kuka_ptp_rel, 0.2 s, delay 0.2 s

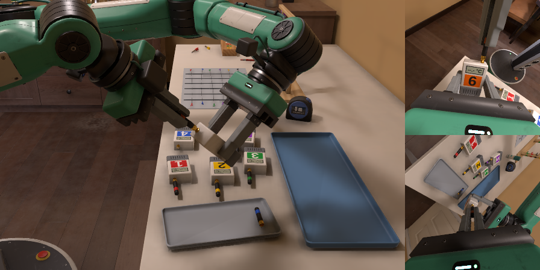R joints 91 -14 -71 57 -89 62 -143, 614 344 236, 7 70 -71, -55 62 56, 8. L joints 102 61 -101 71 141 -89 94, 634 405 177, -8 -70 -71, -99 11 1, 49. Torso joints 513. Camera 1109 35 506, -72 52 -46, 58 81 0

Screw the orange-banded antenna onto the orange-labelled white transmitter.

R: PTP_REL {A1 0.10, A2 -0.06, A3 0.35, A4 -0.07, A5 -0.17, A6 0.06, A7 17.64}
R: GRIP(0.0)
L: PTP_REL {A1 0.48, A2 -0.08, A3 -0.33, A4 -0.12, A5 0.21, A6 -0.18, A7 0.08}
L: GRIP(39.3)
SET_torso({t1 -3.1})
